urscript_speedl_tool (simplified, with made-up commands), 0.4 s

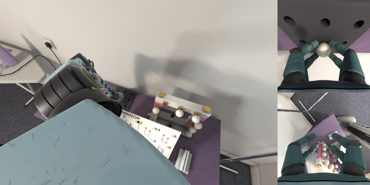R 484 419 -24, 0 100 -1, -84 0 -54, 39, tips 18 -27 131, 19 28 131, -19 27 131, -19 -27 131. L -142 818 511, 17 85 50, -95 0 32, 24, tips 19 20 131, 19 -20 131, -19 -20 131, -19 21 131. Base. Head 52 56. Camera 1602, 0 83 56, 100 0 0

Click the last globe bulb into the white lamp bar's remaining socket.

right: speedl(in_tool([0.000, 0.000, 0.000, 0.00, 0.00, 0.00]), a=5)
right: rq_move(167)
right: set_thumb([0.000, 0.000, 0.000])
right: set_index([0.000, 0.000, 0.000])
right: set_middle([0.000, 0.000, 0.000])
right: set_ring([0.000, 0.000, 0.000])
left: speedl(in_tool([0.000, 0.000, 0.000, 0.00, 0.00, 0.00]), a=5)
left: rq_move(251)
left: set_thumb([0.000, -0.003, -0.002])
left: set_index([0.000, 0.014, 0.000])
left: set_middle([0.000, 0.000, -0.002])
left: set_ring([0.000, -0.004, 0.000])
set_base([0.000, 0.000, 0.000])
set_head([0.00, 0.00])
